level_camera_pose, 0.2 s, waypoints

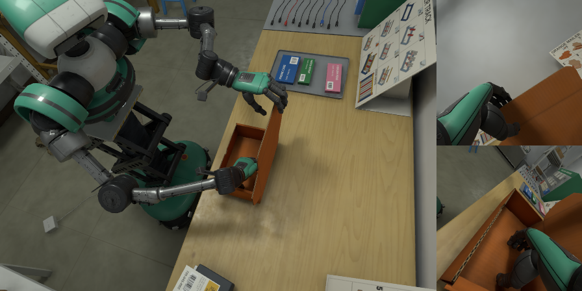R -32 871 380, 14 99 -5, 39 -1 92, 63, tips 15 7 125, 21 86 125, 4 86 125, -13 87 122, -28 89 109. L 62 605 466, 48 84 -25, -79 54 29, 43, tips 15 -17 125, 21 -75 126, 4 -75 125, -12 -75 122, -26 -82 111. Base. Camera 889, -13 85 51, 99 15 0
R492718345514599495539499592063t500500500i500500500m500500500r500500500l500500500 L515651366548584475421554529043t500500500i500500500m500500500r500500500l500500500 B500500500

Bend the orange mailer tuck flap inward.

R492721345513599495539500592065t500501500i501504501 L516651366547585475420553529035t500496500i500506500m500505500r500506500l499492498 B501500500
